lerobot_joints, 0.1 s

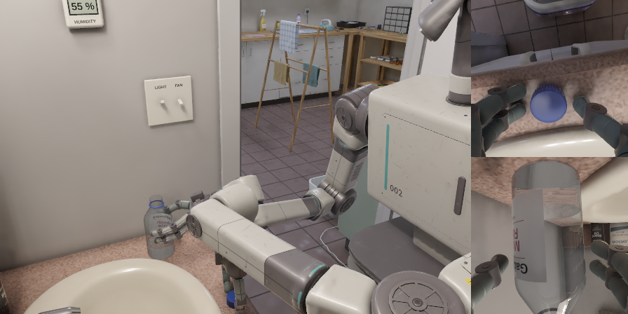R joints -5 21 -9 126 -30 -54 -41, 571 -378 90, 88 -32 -35, 34 94 0, 88, tips 0 -53 145, 12 52 147, -12 52 146. L joints 83 1 -85 74 -107 89 150, 471 -137 17, 0 0 -100, 22 98 0, 51, tips 0 35 145, 12 -34 146, -12 -34 146. Torso joints 220. Camera 733 448 649, -37 -83 -41, -91 41 0
{"right_j1.pos": -5.0, "right_j2.pos": 20.5, "right_j3.pos": -9.2, "right_j4.pos": 126.4, "right_j5.pos": -29.7, "right_j6.pos": -54.4, "right_j7.pos": -41.2, "right_grip.pos": 70, "right_thumb_x.pos": 0.0, "right_thumb_y.pos": -53.5, "right_thumb_z.pos": 145.3, "right_index_x.pos": 11.5, "right_index_y.pos": 51.8, "right_index_z.pos": 146.6, "right_middle_x.pos": -11.5, "right_middle_y.pos": 51.6, "right_middle_z.pos": 146.4, "left_j1.pos": 82.6, "left_j2.pos": 0.6, "left_j3.pos": -85.5, "left_j4.pos": 73.5, "left_j5.pos": -106.8, "left_j6.pos": 89.3, "left_j7.pos": 149.9, "left_grip.pos": 41, "left_thumb_x.pos": 0.0, "left_thumb_y.pos": 34.7, "left_thumb_z.pos": 145.3, "left_index_x.pos": 11.5, "left_index_y.pos": -33.8, "left_index_z.pos": 146.3, "left_middle_x.pos": -11.5, "left_middle_y.pos": -33.8, "left_middle_z.pos": 146.4, "t1.pos": 219.6}

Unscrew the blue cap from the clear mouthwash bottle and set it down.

{"right_j1.pos": -5.5, "right_j2.pos": 20.5, "right_j3.pos": -9.2, "right_j4.pos": 127.1, "right_j5.pos": -30.0, "right_j6.pos": -54.6, "right_j7.pos": -41.2, "right_grip.pos": 70, "right_thumb_x.pos": 0.0, "right_thumb_y.pos": -53.3, "right_thumb_z.pos": 145.3, "right_index_x.pos": 11.5, "right_index_y.pos": 52.3, "right_index_z.pos": 146.5, "right_middle_x.pos": -11.5, "right_middle_y.pos": 52.8, "right_middle_z.pos": 146.3, "left_j1.pos": 82.9, "left_j2.pos": 0.6, "left_j3.pos": -85.3, "left_j4.pos": 73.7, "left_j5.pos": -106.6, "left_j6.pos": 89.6, "left_j7.pos": 150.0, "left_grip.pos": 41, "left_thumb_x.pos": 0.0, "left_thumb_y.pos": 35.5, "left_thumb_z.pos": 145.3, "left_index_x.pos": 11.5, "left_index_y.pos": -34.0, "left_index_z.pos": 146.3, "left_middle_x.pos": -11.5, "left_middle_y.pos": -34.9, "left_middle_z.pos": 146.4, "t1.pos": 219.6}
